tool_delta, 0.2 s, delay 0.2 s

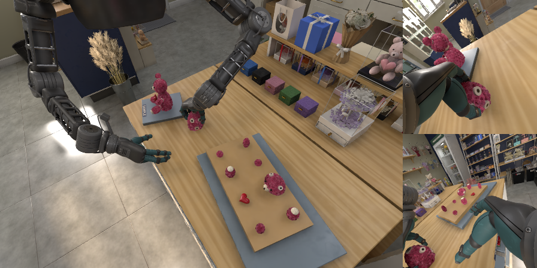R -211 609 449, 62 57 53, 65 0 -76, 96, tips 15 -12 123, 24 105 124, 6 106 125, -10 40 66. L -87 681 645, 1 100 0, 74 -1 -68, 59, tips 16 -7 124, 21 -80 125, 4 -82 125, -13 -77 122. Base. Camera 729, -7 78 63, 100 9 0

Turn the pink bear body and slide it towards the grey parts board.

R500500500t500500500m499500500r500500500 L491510492500500472485t501476497i500514498m500509498r500503500 B500500500
